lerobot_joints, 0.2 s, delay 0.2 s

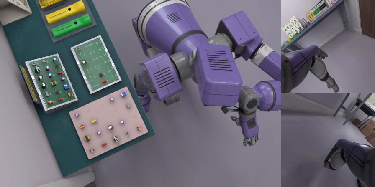R joints 29 2 21 52 -12 -70 156, 100 -330 41, -4 -1 -100, -99 -16 4, 1, tips 15 34 125, 16 58 126, 7 44 69, -10 40 62. L joints 145 24 -64 126 74 -115 92, 502 20 743, 0 1 -100, -100 0 0, 96, tips 15 12 123, 21 -106 124, 4 -106 125, -13 -107 122. Torso joints 22. Base. Camera 422 -422 2048, -18 10 -98, 43 90 2
{"right_j1.pos": 29.0, "right_j2.pos": 2.0, "right_j3.pos": 21.3, "right_j4.pos": 52.4, "right_j5.pos": -11.7, "right_j6.pos": -70.5, "right_j7.pos": 155.6, "right_grip.pos": 2, "right_thumb_x.pos": 14.7, "right_thumb_y.pos": 34.3, "right_thumb_z.pos": 124.9, "right_index_x.pos": 15.8, "right_index_y.pos": 57.5, "right_index_z.pos": 125.9, "right_middle_x.pos": 6.5, "right_middle_y.pos": 43.9, "right_middle_z.pos": 69.4, "right_ring_x.pos": -9.8, "right_ring_y.pos": 40.5, "right_ring_z.pos": 61.7, "left_j1.pos": 144.8, "left_j2.pos": 24.5, "left_j3.pos": -63.8, "left_j4.pos": 126.1, "left_j5.pos": 74.2, "left_j6.pos": -115.5, "left_j7.pos": 91.6, "left_grip.pos": 100, "left_thumb_x.pos": 15.1, "left_thumb_y.pos": 12.0, "left_thumb_z.pos": 123.1, "left_index_x.pos": 21.1, "left_index_y.pos": -105.7, "left_index_z.pos": 124.2, "left_middle_x.pos": 4.0, "left_middle_y.pos": -106.3, "left_middle_z.pos": 125.3, "left_ring_x.pos": -12.5, "left_ring_y.pos": -106.8, "left_ring_z.pos": 121.6, "t1.pos": 22.0, "forward.pos": 0.0, "left.pos": 0.0, "turn_left.pos": 0.0}

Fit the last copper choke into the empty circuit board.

{"right_j1.pos": 27.1, "right_j2.pos": 1.3, "right_j3.pos": 21.5, "right_j4.pos": 56.8, "right_j5.pos": -11.6, "right_j6.pos": -72.8, "right_j7.pos": 155.0, "right_grip.pos": 0, "right_thumb_x.pos": 15.3, "right_thumb_y.pos": 40.0, "right_thumb_z.pos": 123.5, "right_index_x.pos": 16.4, "right_index_y.pos": 53.0, "right_index_z.pos": 124.6, "right_middle_x.pos": 6.5, "right_middle_y.pos": 43.9, "right_middle_z.pos": 70.1, "right_ring_x.pos": -9.8, "right_ring_y.pos": 40.5, "right_ring_z.pos": 61.7, "left_j1.pos": 144.8, "left_j2.pos": 24.5, "left_j3.pos": -63.8, "left_j4.pos": 126.1, "left_j5.pos": 74.1, "left_j6.pos": -115.5, "left_j7.pos": 91.6, "left_grip.pos": 100, "left_thumb_x.pos": 15.1, "left_thumb_y.pos": 12.0, "left_thumb_z.pos": 123.1, "left_index_x.pos": 21.1, "left_index_y.pos": -105.7, "left_index_z.pos": 124.2, "left_middle_x.pos": 4.0, "left_middle_y.pos": -106.3, "left_middle_z.pos": 125.3, "left_ring_x.pos": -12.5, "left_ring_y.pos": -106.8, "left_ring_z.pos": 121.6, "t1.pos": 22.0, "forward.pos": 0.1, "left.pos": 0.2, "turn_left.pos": 0.0}
